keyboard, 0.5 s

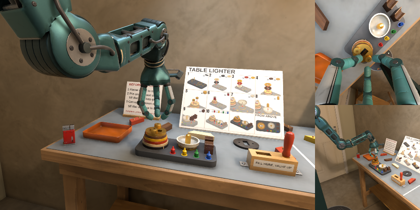R 6 173 589, 9 99 -9, -3 -9 -100, 28, tips 0 -23 152, 19 11 152, -19 11 152. Base. Camera 300, 1 24 97, 100 -4 0

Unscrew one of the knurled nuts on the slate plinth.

> a4 f11 w1 i2 e5 j4
